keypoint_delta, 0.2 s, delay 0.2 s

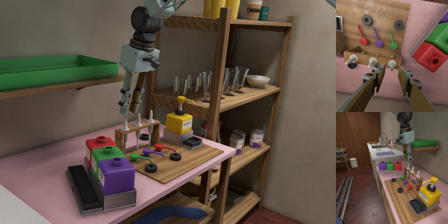R -125 360 1215, -16 98 11, -62 -1 -78, 40. Base. Camera 580, 2 29 96, 100 -7 0

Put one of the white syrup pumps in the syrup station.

R497511499501499503501501503 B500500500
